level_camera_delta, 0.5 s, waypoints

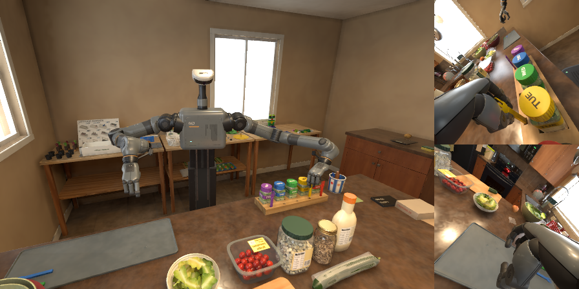R -348 501 801, 1 100 0, 25 0 -97, 17, tips 17 23 108, 26 69 109, 6 43 75, -13 40 66. L 538 582 1034, -2 100 -4, 79 5 61, 0, tips 17 -36 123, 24 -58 124, 6 -45 64, -14 -43 56. Base. Camera 701, 0 32 95, 100 -1 0

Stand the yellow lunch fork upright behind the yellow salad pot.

R500500500500500500501t500500501i500500500m500500499r500500500 L498511497500500500501t504486495i499513495m500500500r500500500 B500500500
